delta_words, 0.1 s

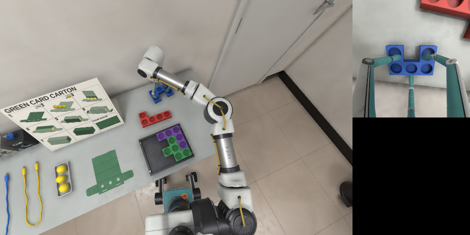R -101 795 486, 0 100 1, -100 0 -3, 69, tips 0 -40 199, 35 21 199, -36 21 199. Base. Camera 1639, 0 93 36, 100 0 0

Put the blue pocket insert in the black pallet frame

R down 1 close 16t500544485i445468476m556467475 B500500500
